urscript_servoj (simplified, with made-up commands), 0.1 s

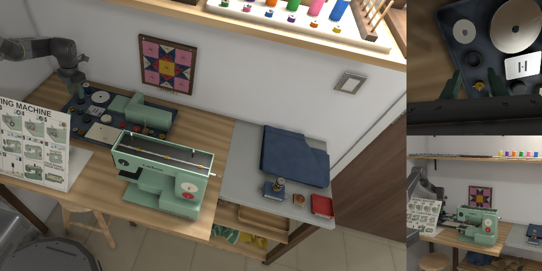R joints -9 71 45 2 67 -161, 736 52 60, -8 1 -100, -18 -98 0, 46. Torso joints 526. Base. Camera -12 -621 892, 64 5 -77, 22 -97 12
servoj([-0.1639, 1.2420, 0.7940, 0.0274, 1.1774, -2.8049])
rq_move(149)
set_torso([0.526])
set_base([0.000, 0.000, 0.0000])

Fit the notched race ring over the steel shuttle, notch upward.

servoj([-0.1632, 1.2687, 0.7906, 0.0260, 1.1556, -2.8226])
set_base([0.000, 0.000, 0.0001])
